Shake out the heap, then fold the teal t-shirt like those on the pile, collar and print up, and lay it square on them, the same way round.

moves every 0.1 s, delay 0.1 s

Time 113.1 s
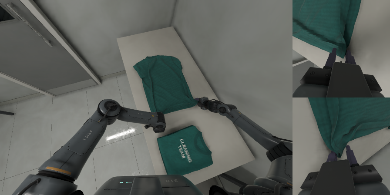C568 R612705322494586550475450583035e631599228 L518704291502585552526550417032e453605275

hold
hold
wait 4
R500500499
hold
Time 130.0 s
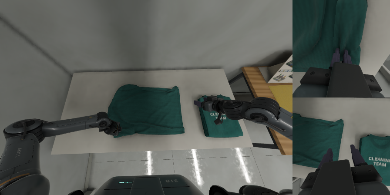C568 R584645301486586548596500528058e643563216 L440709262500600500492500400014e377599253

hold
L500501499500500500495
hold
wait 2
L500501500500500500497
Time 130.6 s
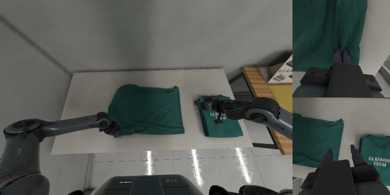C568 R584645301486586548596500528058e643563216 L440709262500600500492500400010e377599253

hold
hold
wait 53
L500497499
L500493498
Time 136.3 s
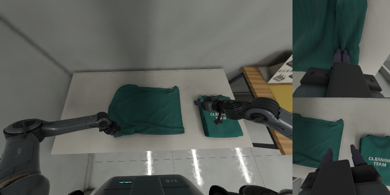C568 R584645301486586548596500528058e643563216 L440709262500600500492500400008e377599253

L500489497
L500485497
L501483497
L500484497
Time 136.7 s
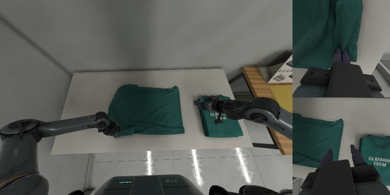C568 R584645301486586548596500528058e643562216 L440704261500600500492500400007e375597253

L500488497
L500492498
hold
hold
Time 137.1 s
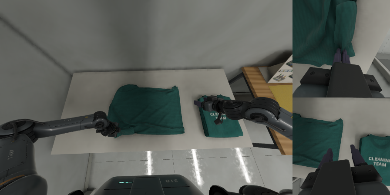C568 R584645301486586548596500528058e643562216 L440699260500600500492500400007e374595252

L500500500
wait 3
L500503500
L500507499
L500510497500501501500
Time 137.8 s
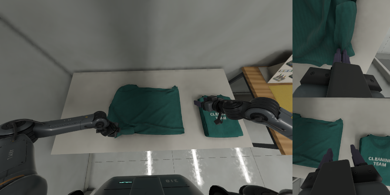C568 R584645301486586548596500528058e643563216 L440699260500600500492500400007e374595252

L500513496
L500514497
L500513498
L500510498e502503501
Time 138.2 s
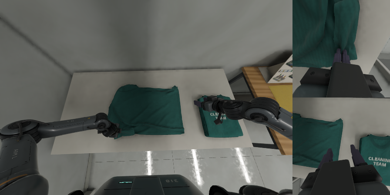C568 R584645301486586548596500528058e643563216 L440704259499600500491500400007e375598252

L500507498e501501501
hold
hold
hold
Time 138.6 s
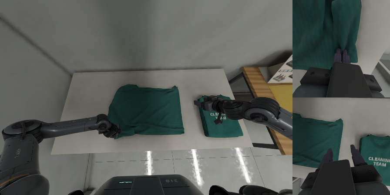C568 R584645301486586548596500528058e643562216 L440707258499600500491500400007e376599252

L500501500500500499509
L500501500500499499521
L499500499
hold
L500500500
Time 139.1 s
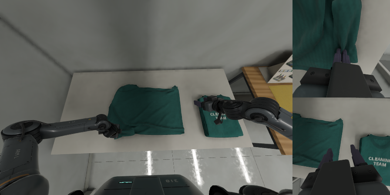C568 R584645301486586548596500528058e643563216 L440707258500600500492500400009e375599252

hold
hold
L500500500500500500508
L500499500
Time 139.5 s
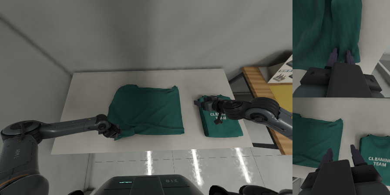C568 R584645301486586548596500528058e643563216 L440707258500600500492500400028e375599252

L500497500
L500494501
L499491500
L497487499500496500500
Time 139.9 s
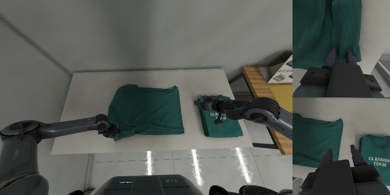C568 R584645301486586548596500528058e643562216 L440706258500600500492500400036e375598252

L495484498500492500503
L494483497500489500500
L493484498500488500500
L496491499500493500500
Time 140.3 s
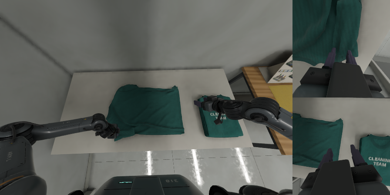C568 R584645301486586548596500528058e643563216 L438700257500600500502500400036e372595250

hold
hold
L500500500
hold
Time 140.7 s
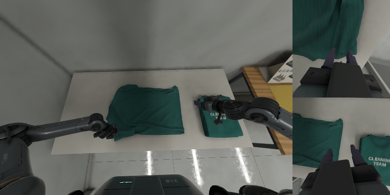C568 R584645301486586548596500528058e643563216 L437697257500600500509500400039e370594249

hold
hold
L498500500500496500500
L496500501500491500500
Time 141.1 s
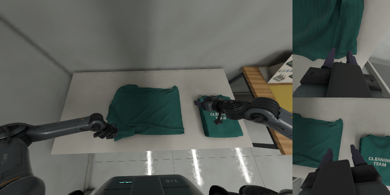C568 R584645301486586548596500528058e643563216 L437697257500600500509500400039e370593249

L493500503501487499500
L491500504501484499500
L490500504501483499500
L491501504501482499500e495495494
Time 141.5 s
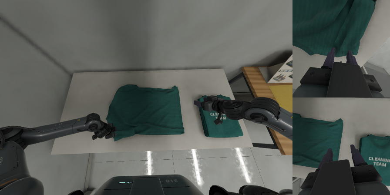C568 R584645301486586548596500528058e643562216 L434697258501600501530501405039e368592246

L492501504500482499500
L492501505501482499500
L492501504501482500500
L492502503501483500503
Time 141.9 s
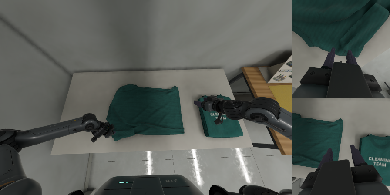C568 R584645301486586548596500528058e643562216 L430697260502600503555501416039e365591242

L493502504501483499500
L493501504501482499500
L494501504501482499500
L494502504501483499500
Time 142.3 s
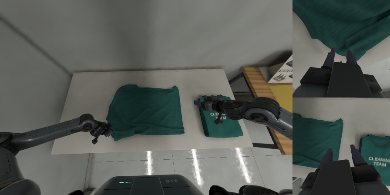C568 R584645301486586548596500528058e643562216 L427698262502600505575502434040e364590239

L494502504501483499500
L495502503500482499500
L495503503500482499500
L495503504501483500500
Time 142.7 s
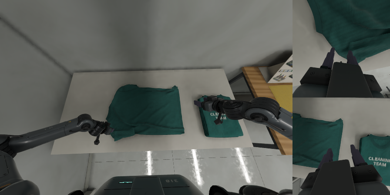C568 R584645301486586548596500528058e643562216 L425699264502600506590501457042e362590237

L495503504501483500500
L496503504501482499503e500499500
L496503503501482499500
L496503504501483499500
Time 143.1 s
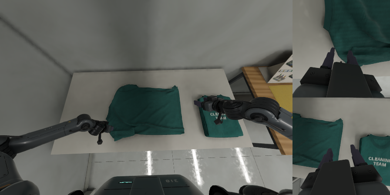C568 R584645301486586548596500528058e643563216 L423701265501600508599500483042e362590236

L497506503501483500500
L497508504500482500500
L498510503500482500500
L498512502500484500500
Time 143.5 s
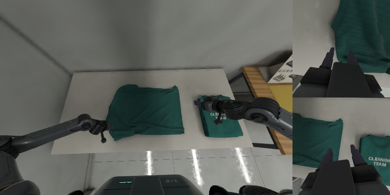C568 R584645301486586548596500528058e643563216 L421703267499600508599500510045e363592236

L500512501500490500500
L500511501500496500500
L500509500500499500500
L500506500
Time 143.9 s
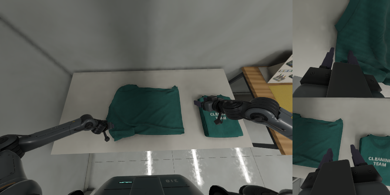C568 R584645301486586548596500528058e643563216 L421709268498600508597500523045e364595237

L500503500
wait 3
L500501500
L500502500
L500502500
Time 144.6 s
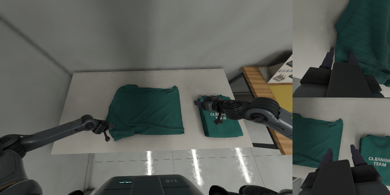C568 R584645301486586548596500528058e643563216 L421710268498600508597500523045e365596237

hold
hold
L500502500500500500492
hold
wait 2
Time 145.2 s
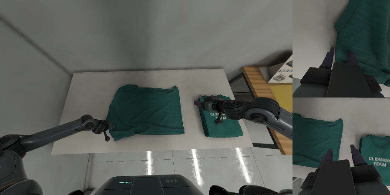C568 R584645301486586548596500528058e643563216 L421710268499600508597499523045e365596237

hold
L499502499500500501497
L499502499500500501490
hold
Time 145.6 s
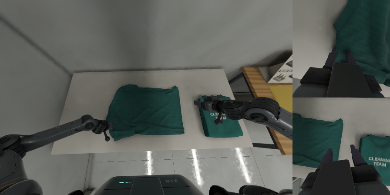C568 R584645301486586548596500528058e643563216 L421710268499600508597499523028e365596237

L498502499500500501509
hold
hold
hold
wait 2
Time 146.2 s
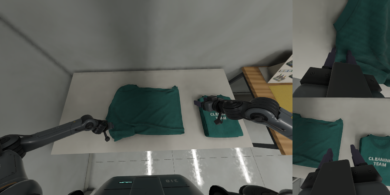C568 R584645301486586548596500528058e643563216 L421710268498600508597500523036e365596237

L500503499500500500490
L500502499
hold
hold
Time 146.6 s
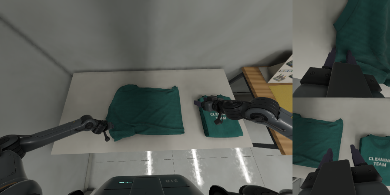C568 R584645301486586548596500528058e643563216 L421710268499600508597499523036e365596236

L500502499500500501490
L499502499500500501503
hold
hold
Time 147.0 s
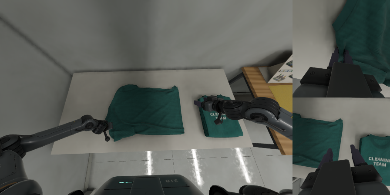C568 R584645301486586548596500528058e643563216 L421710268499600509597499523020e365596236

hold
hold
L500503499500500501490
L500503499500500501490
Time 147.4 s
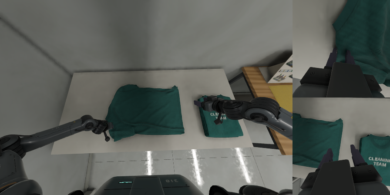C568 R584645301486586548596500528058e643563216 L421710268498600509597500523029e365596236

L500502499500500500490
hold
hold
hold
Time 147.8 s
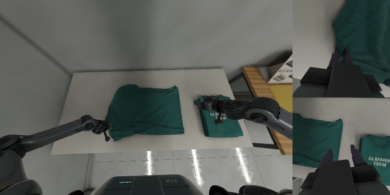C568 R584645301486586548596500528058e643563216 L421710268499600509597499523019e365596236

L499503498500500501494
hold
L499502498499500501494
hold
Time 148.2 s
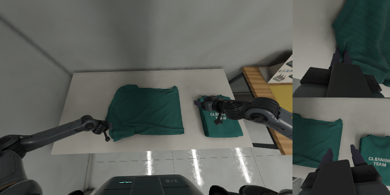C568 R584645301486586548596500528058e643563216 L421710268498600509597499523008e365596236

L499503499500500500495
hold
L499503498
hold
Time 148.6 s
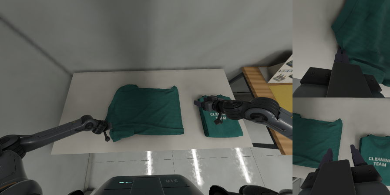C568 R584645301486586548596500528058e643563216 L421710268499600509597499523003e365596236

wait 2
L501496498
L502488499
L504478501500500501500
L506471501
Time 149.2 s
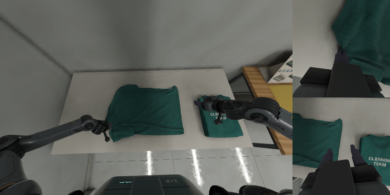C568 R584645301486587548596500528058e643562216 L421707267498600508597500523003e364595236

L507469502
L507470502
L509469502
L510470502500501501500
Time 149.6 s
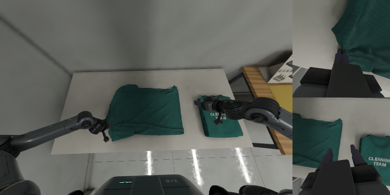C568 R584645301486586548596500528058e643562216 L424694268498600509597500523003e363591237

L510470503501502501500
L511471503501502501500e503492514
L512471503502502501500
L513472504502503501500e506491519
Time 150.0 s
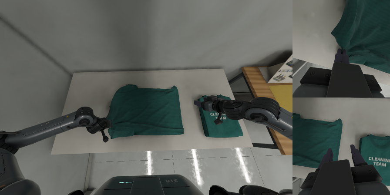C568 R584645301486586548596500528058e643562216 L429681269497599510598501521003e364588242

L513475503501503500500e507491519
L511478504501502500500e507500512
L507486502e505506504
L503495500500501500500
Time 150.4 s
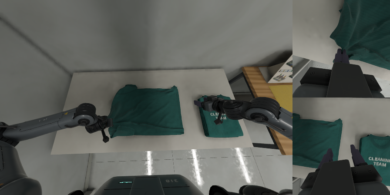C568 R584644301486586548596500528058e643562216 L434669270497599513599500517003e367586248

hold
L500500501
hold
hold
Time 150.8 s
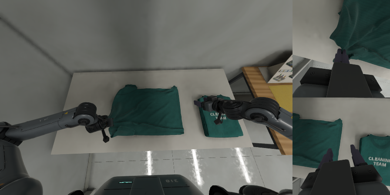C568 R584645301486586548596500528058e643563216 L435668271497599513599500516003e367587248

hold
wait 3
B496497500
B487489500
B476479500
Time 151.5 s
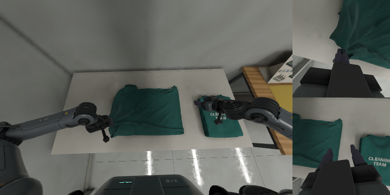C568 R584645301486586548596500528058e643563215 L435668271497599513599500516003e367587248

B470473500
B471474500
B480482500
hold
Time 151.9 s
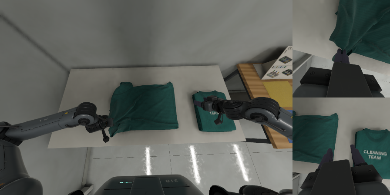C568 R584645301486587548596499528058e643562216 L435668270498599513599500516003e367587249

hold
hold
hold
hold
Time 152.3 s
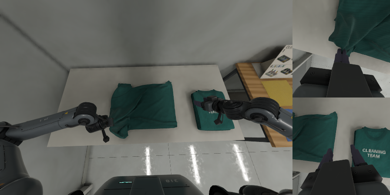C568 R584645301486586548596500528058e643563215 L435668271497599513599500516003e367587248

hold
hold
R500498500 L500498500
R500493500e500493500 L500492500e500492500
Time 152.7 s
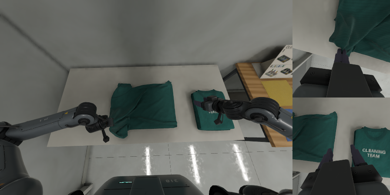C568 R584645301486586548596500528058e643563216 L435668271497599513599500516003e367587248

R500485500e500484500 L500485500e500484500
R500478500e500478500 L500478501e500479500
R500474500e500477499 L500474500e500477501
R500475500e500478500 L500475500e500477501
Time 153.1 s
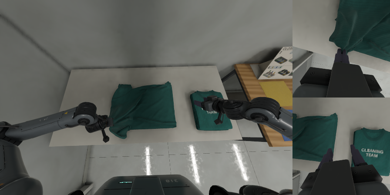C568 R584644301486586548596500528058e643562215 L435668271498599513599500516003e367587248

R500478500e500478500 L500478500e500478501
R500480499e500479500 L500479499e500479500
R500481499e500480500 L500480500e500480500
R500480500e500480500 L500480500e500480500
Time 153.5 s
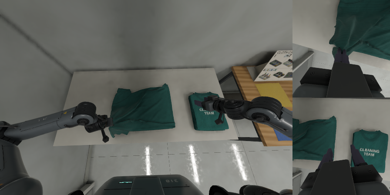C568 R584643301486587548596500528058e643562215 L435667271498599513599500516003e367586249

R500481500e500480500 L500481500e500480500
R500486501e500482501 L500486500e500482499
R500494500 L500494500
hold
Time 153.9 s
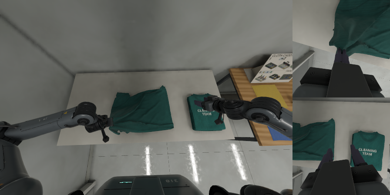C568 R584644301486586548596500528058e643562216 L435668271498599513599500516003e367587248

hold
hold
hold
hold
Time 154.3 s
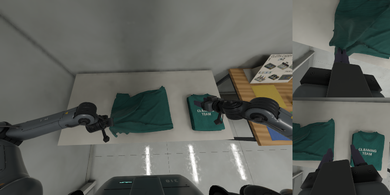C568 R584645301486586548596500528058e643563216 L435668271498599513599500516003e367587248

hold
hold
hold
hold
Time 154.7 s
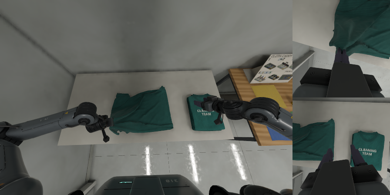C568 R584645301486586548596500528058e643563216 L435668271498599513599500516003e367587248

hold
hold
hold
hold
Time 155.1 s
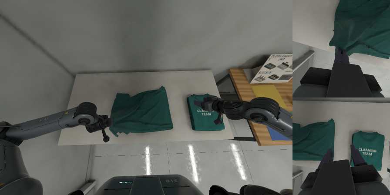C568 R584645301486586548596500528058e643563216 L435668271498599513599500516003e367587248

hold
hold
hold
hold
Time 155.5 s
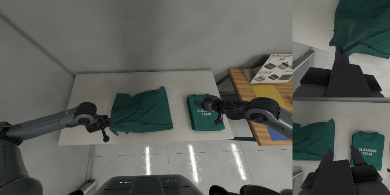C568 R584645301486586548596500528058e643563216 L435668271498599513599500516003e367587248

hold
hold
hold
hold
